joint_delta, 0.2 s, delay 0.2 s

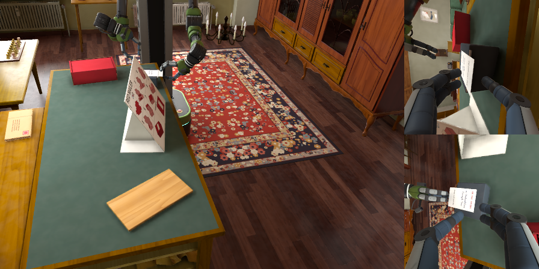R joints 21 19 107 73 -108 101, 585 -238 176, 35 38 -86, 3 -92 -40, 28, tips 0 -23 145, 12 22 147, -12 22 147. L joints -11 39 52 32 -92 -90, 638 -86 78, -20 -93 -31, 6 31 -95, 36, tips 0 27 145, 12 -26 146, -12 -26 146. Torso joints 566. Base. Camera 2289 -408 942, -75 26 -61, 29 96 6

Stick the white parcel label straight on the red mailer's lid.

R500500500500500500501t500501500i500500500m500500500 L492500500500505507487t500493500i500506500m500508500 B500500500
